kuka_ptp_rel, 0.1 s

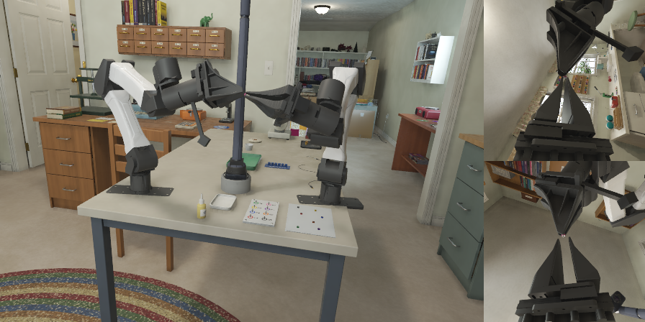R joints 51 -36 148 -45 65 -18, 234 6 335, 21 91 35, -82 36 -44, 16. L joints 25 -14 146 -78 35 102, 245 31 329, 7 -94 33, 35 -29 -89, 6. Camera 975 28 391, -96 -1 -29, -3 100 5

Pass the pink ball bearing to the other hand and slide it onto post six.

R: PTP_REL {A1 0.00, A2 0.40, A3 0.07, A4 -0.65, A5 0.05, A6 0.00}
L: GRIP(4.1)
